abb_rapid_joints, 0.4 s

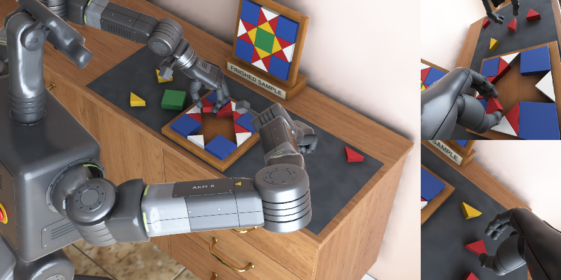R joints 114 43 -118 100 62 -47 63, 596 -184 52, 0 0 -100, 99 16 0, 33, tips 15 23 124, 24 71 126, 6 71 125, -10 40 66, -22 39 59. L joints 99 40 -97 100 77 -47 18, 552 77 56, 0 0 -100, -67 74 0, 24, tips 14 -26 124, 24 -64 125, 6 -66 125, -10 -42 57, -22 -41 52. Torso joints 172. Camera -265 -960 1292, 43 54 -72, 78 -63 0
T_ROB_R: MoveAbsJ [114.1,43.0,-118.3,100.4,61.9,-47.1,63.4], vmax, fine, tool0;
T_ROB_R: g_MoveTo 33.5;
T_ROB_R: Set_thumb [15.1,22.5,124.0];
T_ROB_R: Set_index [23.7,71.3,125.7];
T_ROB_R: Set_middle [6.1,70.8,125.3];
T_ROB_R: Set_ring [-9.7,40.4,65.6];
T_ROB_R: Set_little [-21.6,38.6,59.2];
T_ROB_L: MoveAbsJ [99.1,39.7,-96.8,100.2,76.8,-46.7,17.9], vmax, fine, tool0;
T_ROB_L: g_MoveTo 24.1;
T_ROB_L: Set_thumb [14.1,-26.1,124.0];
T_ROB_L: Set_index [24.1,-64.0,125.5];
T_ROB_L: Set_middle [5.7,-66.3,125.4];
T_ROB_L: Set_ring [-10.1,-42.0,57.4];
T_ROB_L: Set_little [-21.7,-41.2,51.9];
Set_torso [171.6];

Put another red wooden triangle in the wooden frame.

T_ROB_R: MoveAbsJ [114.1,42.7,-118.2,100.4,61.9,-47.4,63.7], vmax, fine, tool0;
T_ROB_R: g_MoveTo 33.0;
T_ROB_R: Set_thumb [15.0,22.5,124.0];
T_ROB_R: Set_index [23.6,71.4,125.0];
T_ROB_R: Set_middle [6.1,70.8,125.2];
T_ROB_R: Set_ring [-9.8,40.6,65.6];
T_ROB_R: Set_little [-21.4,38.7,59.1];
T_ROB_L: MoveAbsJ [99.0,39.7,-96.8,100.2,76.9,-46.7,17.7], vmax, fine, tool0;
T_ROB_L: g_MoveTo 9.3;
T_ROB_L: Set_thumb [15.1,-32.1,123.0];
T_ROB_L: Set_index [23.2,-61.1,124.5];
T_ROB_L: Set_middle [5.8,-62.2,124.1];
T_ROB_L: Set_ring [-10.2,-42.2,57.2];
T_ROB_L: Set_little [-21.3,-41.2,51.9];
